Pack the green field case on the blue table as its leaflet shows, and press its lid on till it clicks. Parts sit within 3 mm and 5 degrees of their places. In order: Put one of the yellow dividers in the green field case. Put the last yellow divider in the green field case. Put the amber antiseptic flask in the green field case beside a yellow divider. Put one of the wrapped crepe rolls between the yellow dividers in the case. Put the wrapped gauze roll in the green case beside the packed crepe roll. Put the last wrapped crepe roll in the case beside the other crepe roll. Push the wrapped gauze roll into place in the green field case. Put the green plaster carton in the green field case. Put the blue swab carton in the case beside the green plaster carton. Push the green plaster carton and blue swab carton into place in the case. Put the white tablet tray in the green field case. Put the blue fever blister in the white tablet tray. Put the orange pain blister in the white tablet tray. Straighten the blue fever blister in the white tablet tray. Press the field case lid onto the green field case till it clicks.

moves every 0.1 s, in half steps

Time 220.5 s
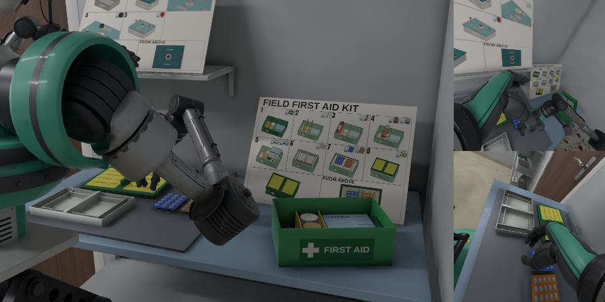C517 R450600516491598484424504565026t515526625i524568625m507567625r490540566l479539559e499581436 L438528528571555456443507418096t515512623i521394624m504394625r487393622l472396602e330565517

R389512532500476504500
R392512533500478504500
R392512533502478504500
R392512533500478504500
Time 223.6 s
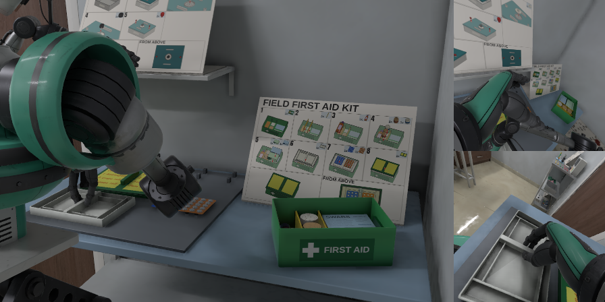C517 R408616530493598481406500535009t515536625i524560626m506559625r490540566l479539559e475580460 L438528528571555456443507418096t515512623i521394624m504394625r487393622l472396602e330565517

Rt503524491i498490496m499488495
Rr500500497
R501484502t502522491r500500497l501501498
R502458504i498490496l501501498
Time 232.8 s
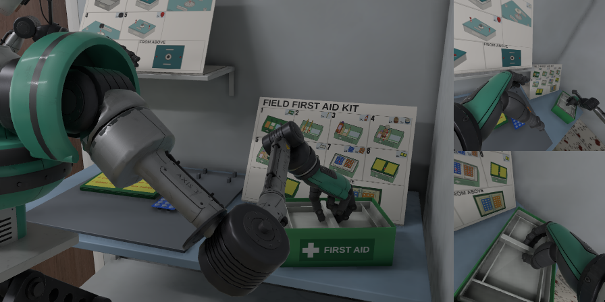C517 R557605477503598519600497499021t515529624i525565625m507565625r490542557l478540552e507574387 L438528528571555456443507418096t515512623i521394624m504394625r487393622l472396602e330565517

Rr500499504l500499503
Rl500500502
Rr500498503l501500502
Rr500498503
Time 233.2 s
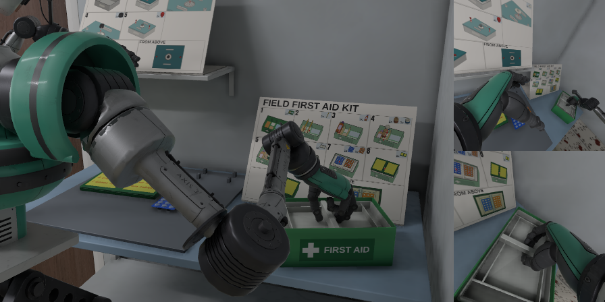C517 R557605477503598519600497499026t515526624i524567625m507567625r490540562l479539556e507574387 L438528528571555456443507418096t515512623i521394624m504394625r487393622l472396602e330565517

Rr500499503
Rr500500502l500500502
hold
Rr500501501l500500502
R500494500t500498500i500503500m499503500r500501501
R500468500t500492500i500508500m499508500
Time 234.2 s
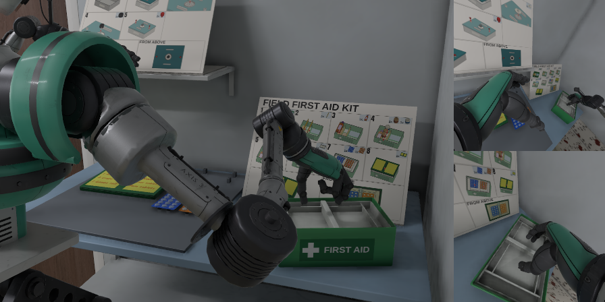C517 R550595481504598518600495507063t515508625i524586626m506586626r490540566l479539560e510571388 L438528528571555456443507418096t515512623i521394624m504394625r487393622l472396602e330565517

R402496560495468494500t500482499i500516500m500518500
R401504562493464494500t500485499m500514500
R402508564494462496500i499506499
R403510563494462496500i500504499
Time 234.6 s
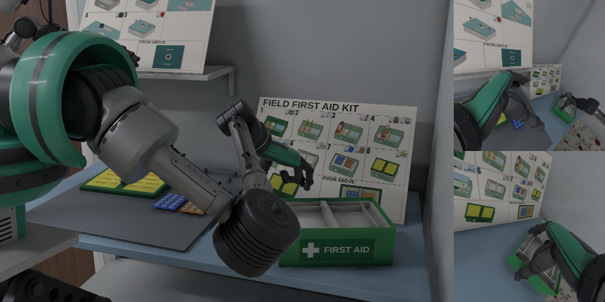C517 R530595494504599514595491531096t515489623i524602625m506605626r490540566l479539560e512572396 L438528528571555456443507418096t515512623i521394624m504394625r487393622l472396602e330565517

R405514562492462497500i500504499
R408516563492460497500
R408516563493460499500
R408518563493460499500e486520561
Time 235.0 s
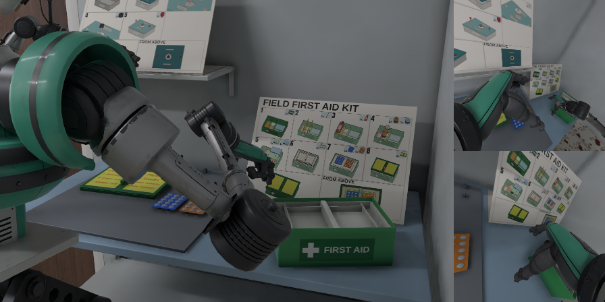C517 R511598506504599510583492556096t515488623i524606624m506606626r490540566l479539560e510577408 L438528528571555456443507418096t515512623i521394624m504394625r487393622l472396602e330565517

R407518562493462499500e485518564
R409520561493462499500
R409520561492460501500
R408520563492460501500
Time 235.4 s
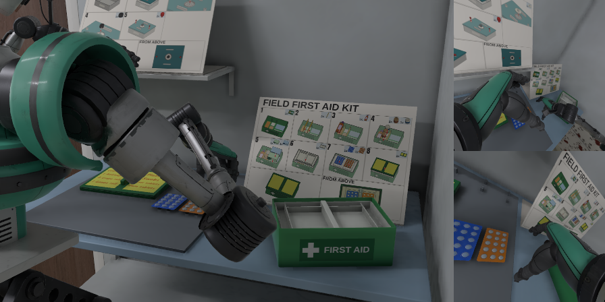C517 R492602519503600504564495577096t515488623i524606624m506606626r490540566l479539560e506581421 L438528528571555456443507418096t515512623i521394624m504394625r487393622l472396602e330565517

R405522562495462502500
R406524560496464502500
R415526556497466503500
R440534538499476503500
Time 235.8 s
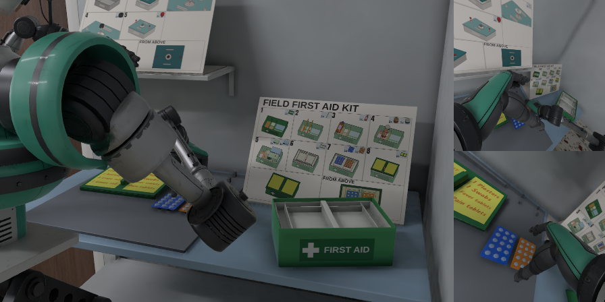C517 R474607531501600500542499591096t515488623i524606624m506606626r490540566l479539560e499583434 L438528528571555456443507418096t515512623i521394624m504394625r487393622l472396602e330565517

R470542520499488503500
R491532504501496502500
R498512501
hold
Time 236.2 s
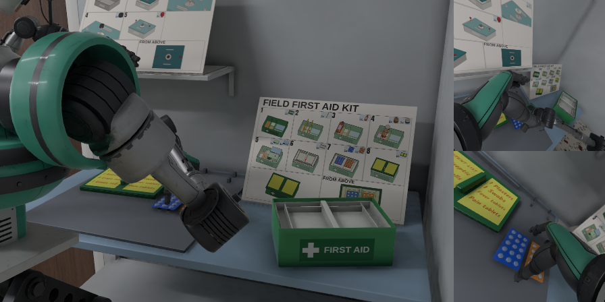C517 R469613534500600500537500593096t515488623i524606624m506606626r490540566l479539560e496585435 L438528528571555456443507418096t515512623i521394624m504394625r487393622l472396602e330565517

hold
Rt504497499i498505498m498509498
Rt505491497m498510498
Ri498505498
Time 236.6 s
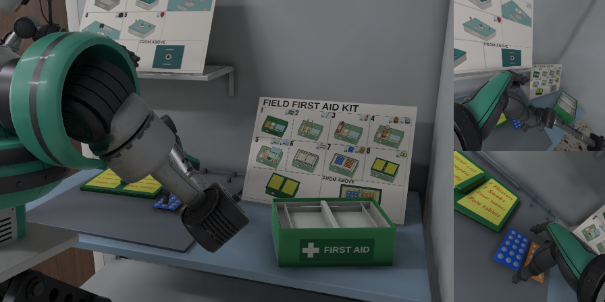C517 R470612534500600500537500593096t519483621i522610622m505614624r490540566l479539560e496585435 L438528528571555456443507418096t515512623i521394624m504394625r487393622l472396602e330565517

Ri500505498m499505499
Ri500505497
hold
Rm500501500
Ri500504498
hold
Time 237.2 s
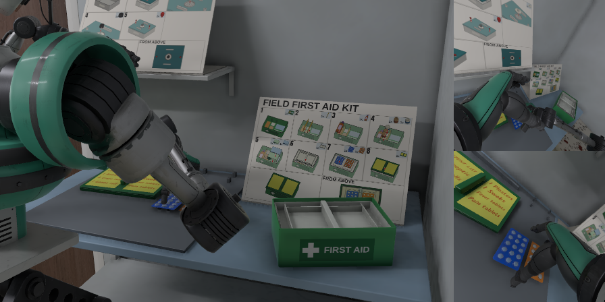C517 R470612534500600500537500593096t520479620i522612621m504618623r490540566l479539560e496585435 L438528528571555456443507418096t515512623i521394624m504394625r487393622l472396602e330565517

hold
R498512501500498500500
R496524502502498499500
R496530502502498499500e501500493
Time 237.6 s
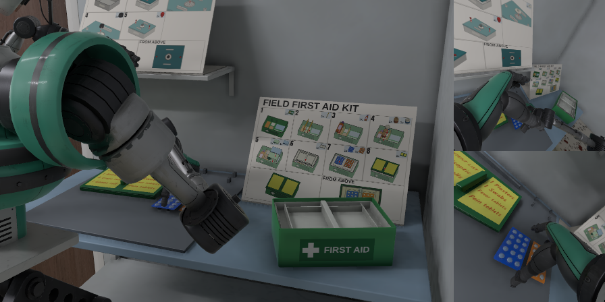C517 R469615534500600501536499593096t520479620i522614621m504618623r490540566l479539560e496585434 L438528528571555456443507418096t515512623i521394624m504394625r487393622l472396602e330565517

R498526501
R500520500
R499518498
hold
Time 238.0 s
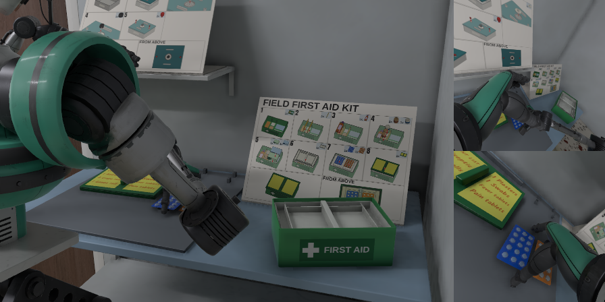C517 R469619534501600501536499593096t520479620i522614620m504618623r490540566l479539560e496585433 L438528528571555456443507418096t515512623i521394624m504394625r487393622l472396602e330565517

hold
hold
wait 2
R500502500
R500506500
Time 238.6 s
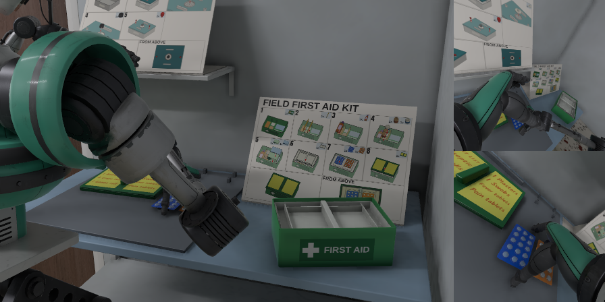C517 R469620534501600501536498593096t520479620i522615620m504618623r490540566l479539560e496585433 L438528528571555456443507418096t515512623i521394624m504394625r487393622l472396602e330565517

hold
hold
hold
R502502499t500501500m501500500
R502500499
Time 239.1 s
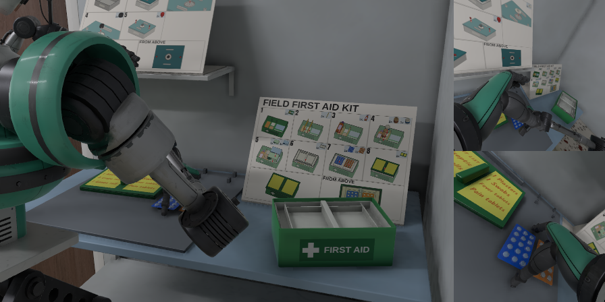C517 R469620534501600502536498593096t520479620i522615620m504618623r490540566l479539560e496586433 L438528528571555456443507418096t515512623i521394624m504394625r487393622l472396602e330565517

Rt499501500
R500500500498500501500t500501500
Rt499500500m500499500
hold
Rt495511504i502489505m502485502
Rt495513504i502487505m502483502
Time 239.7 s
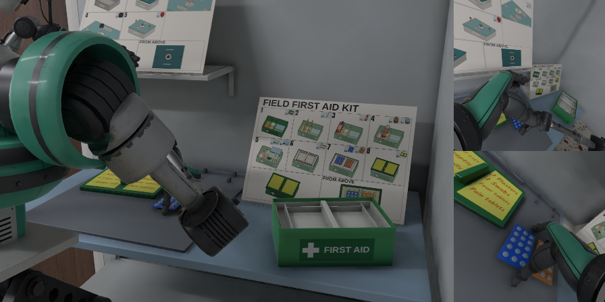C517 R469620534501600501536499593096t519481620i522612622m505617623r490540566l479539560e496585433 L438528528571555456443507418096t515512623i521394624m504394625r487393622l472396602e330565517

Rt496512504
Rt499510503i500495501
Rt499505502i500502499m500492501
Rt500502501i500505498m500492501
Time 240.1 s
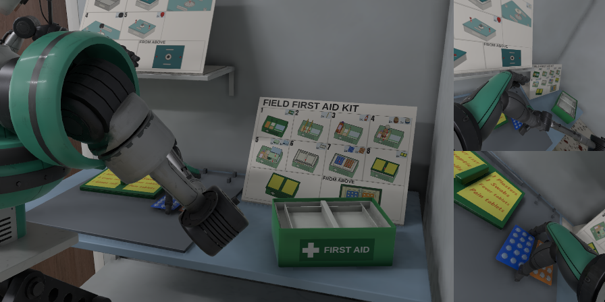C517 R469620534501600502536498593096t515489623i523599626m506606624r490540566l479539560e496585433 L438528528571555456443507418096t515512623i521394624m504394625r487393622l472396602e330565517

hold
Rt500501500m500493501
Rt500499500m500493501
Rm500493501
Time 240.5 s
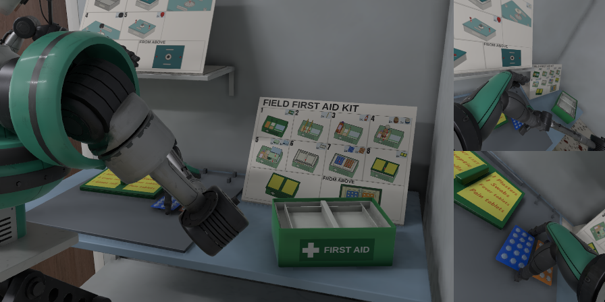C517 R469620534501600502536498593096t515488623i523600626m506603624r490540566l479539560e496585433 L438528528571555456443507418096t515512623i521394624m504394625r487393622l472396602e330565517

hold
Rm500493501
hold
Rm500498501
Rt500509503i500502500m500496501
Rt500514503i501500500m500494501r500500498l500500498
Rt500517504i500498501m500492501r500500497l501500497
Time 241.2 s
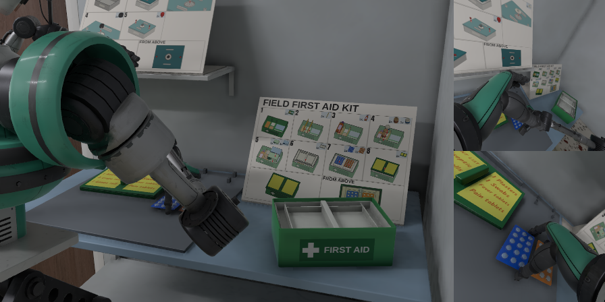C517 R469619534501600502536498593095t515491624i523601626m506603625r490540565l479539559e496585433 L438528528571555456443507418096t515512623i521394624m504394625r487393622l472396602e330565517

hold
Rt500512502i499496501m500492501r500500497l501501497
Ri500496501r500500497
Rl500500498
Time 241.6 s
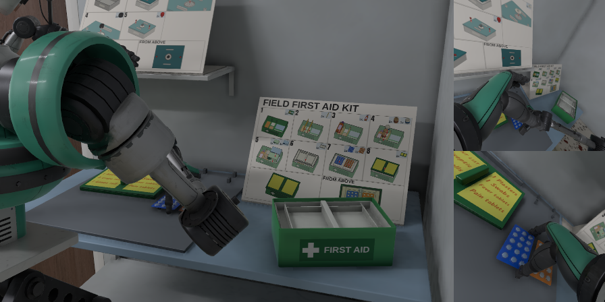C517 R469619534501600502536498593091t515494625i523600626m506601625r490540561l479540555e496585433 L438528528571555456443507418096t515512623i521394624m504394625r487393622l472396602e330565517

R502502499r500500497l500500498
R505476498497498499500
R514448496498496495500r500501497l500501498
R539436476498492486500
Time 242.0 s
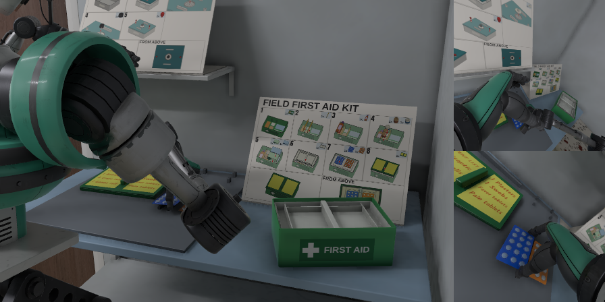C517 R470615534502600501535499594090t515494625i524600626m506600625r491540558l479540553e497584434 L438528528571555456443507418096t515512623i521394624m504394625r487393622l472396602e330565517

R568444452496488477500
R588456436496486476500r499501499l500501498
R591464435496486477500
R592466437495488480500
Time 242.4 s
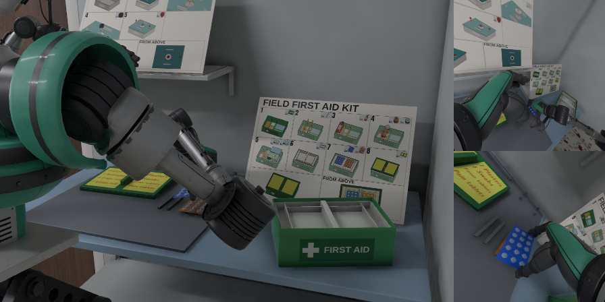C517 R487605523518598500526496597090t515494625i524600626m506600625r490541557l478542551e508577424 L438528528571555456443507418096t515512623i521394624m504394625r487393622l472396602e330565517

R593466438495490480500t501511502r500502499e558440424
R593466438498490481500
R592468437496488482500
R594470436497488484500
